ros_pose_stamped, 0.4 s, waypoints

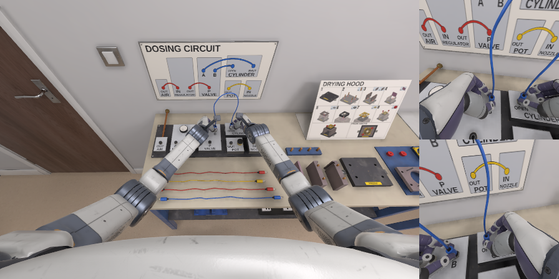R 696 -116 63, 29 58 -76, 90 -43 2, 0, tips 16 38 124, 16 61 125, 6 45 63, -10 43 56, -22 42 51. L 678 -26 67, 28 -55 -78, -91 -42 -3, 0, tips 15 -37 123, 16 -60 126, 7 -45 63, -11 -43 56, -22 -42 51. Base. Head 0 55. Camera 121 0 755, 58 0 -82, 0 -100 0
right_pose: {position: {x: 0.6962, y: -0.1159, z: 0.0626}, orientation: {x: -0.791, y: -0.505, z: -0.296, w: 0.179}}
right_gripper: {position: 0.0000}
right_thumb: {thumb_x: 0.0156, thumb_y: 0.0381, thumb_z: 0.1237}
right_index: {index_x: 0.0158, index_y: 0.0609, index_z: 0.1255}
right_middle: {middle_x: 0.0061, middle_y: 0.0451, middle_z: 0.0631}
right_ring: {ring_x: -0.0102, ring_y: 0.0431, ring_z: 0.0561}
right_little: {little_x: -0.0220, little_y: 0.0417, little_z: 0.0513}
left_pose: {position: {x: 0.6782, y: -0.0257, z: 0.0674}, orientation: {x: 0.792, y: -0.514, z: 0.286, w: 0.165}}
left_gripper: {position: 0.0001}
left_thumb: {thumb_x: 0.0151, thumb_y: -0.0370, thumb_z: 0.1229}
left_index: {index_x: 0.0163, index_y: -0.0596, index_z: 0.1262}
left_middle: {middle_x: 0.0068, middle_y: -0.0446, middle_z: 0.0632}
left_ring: {ring_x: -0.0105, ring_y: -0.0431, ring_z: 0.0561}
left_little: {little_x: -0.0221, little_y: -0.0417, little_z: 0.0511}
base: {forward: 0.0000, left: 0.0000, turn_left: 0.000}
head: {pan: 0.000, tilt: 0.959}

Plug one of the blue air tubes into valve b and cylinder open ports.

right_pose: {position: {x: 0.6952, y: -0.1158, z: 0.0588}, orientation: {x: -0.792, y: -0.505, z: -0.293, w: 0.181}}
right_thumb: {thumb_x: 0.0199, thumb_y: 0.0700, thumb_z: 0.1071}
right_index: {index_x: 0.0229, index_y: 0.0263, index_z: 0.1067}
right_middle: {middle_x: 0.0061, middle_y: 0.0451, middle_z: 0.0630}
right_ring: {ring_x: -0.0105, ring_y: 0.0429, ring_z: 0.0564}
right_little: {little_x: -0.0216, little_y: 0.0417, little_z: 0.0513}
left_pose: {position: {x: 0.6736, y: -0.0261, z: 0.0497}, orientation: {x: 0.795, y: -0.513, z: 0.279, w: 0.166}}
left_thumb: {thumb_x: 0.0194, thumb_y: -0.0685, thumb_z: 0.1071}
left_index: {index_x: 0.0232, index_y: -0.0227, index_z: 0.1060}
left_ring: {ring_x: -0.0107, ring_y: -0.0433, ring_z: 0.0559}
left_little: {little_x: -0.0217, little_y: -0.0418, little_z: 0.0513}
base: {forward: 0.0001, left: -0.0001, turn_left: 0.000}
